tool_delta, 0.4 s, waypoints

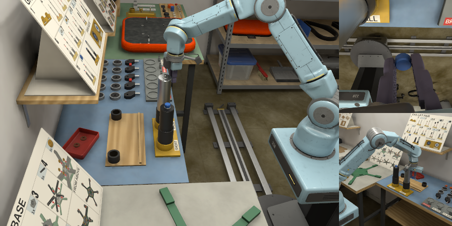R 55 657 1116, 0 100 0, -33 0 95, 19. Camera 848, 3 59 80, 100 -6 0

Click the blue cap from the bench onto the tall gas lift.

R525465419500500503481
